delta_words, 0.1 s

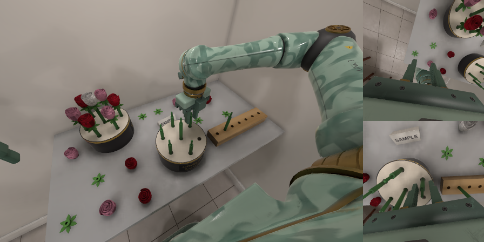R 36 374 339, -1 100 0, 78 1 63, 28. L -337 234 101, -4 100 5, 81 0 59, 34. Base. Camera 508, 0 76 65, 100 0 0

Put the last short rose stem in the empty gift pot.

R up 12 tipaway 0 L right 0 B500500500
